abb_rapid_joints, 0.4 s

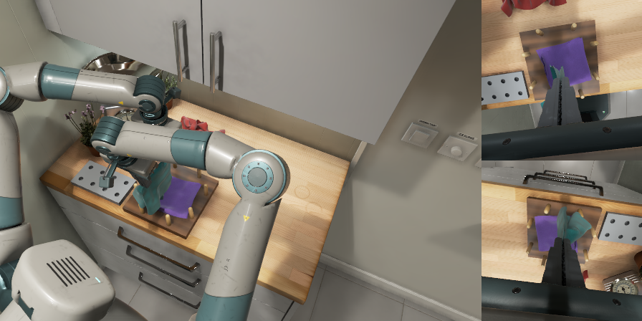R joints 129 1 -91 103 -65 84 -79, 440 126 243, 22 -1 -97, 0 100 -1, 2. L joints 135 28 -113 104 -56 82 66, 544 127 243, 7 0 -100, 0 -100 0, 2. Torso joints 651. Base. Camera 17 -300 1092, 57 20 -79, 41 -91 6
T_ROB_R: MoveAbsJ [129.1,1.1,-91.1,103.2,-64.6,83.9,-79.3], vmax, fine, tool0;
T_ROB_R: g_MoveTo 2.0;
T_ROB_L: MoveAbsJ [134.9,28.0,-112.9,104.0,-56.0,81.7,66.0], vmax, fine, tool0;
T_ROB_L: g_MoveTo 2.2;
Set_torso [651.5];
Set_base [0.0,0.0,0.0];

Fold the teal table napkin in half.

T_ROB_R: MoveAbsJ [129.1,0.8,-91.1,103.0,-64.7,83.9,-79.3], vmax, fine, tool0;
T_ROB_R: g_MoveTo 3.0;
T_ROB_L: MoveAbsJ [134.9,28.3,-112.9,104.1,-56.1,81.7,65.9], vmax, fine, tool0;
T_ROB_L: g_MoveTo 4.9;
Set_base [0.0,5.7,0.0];
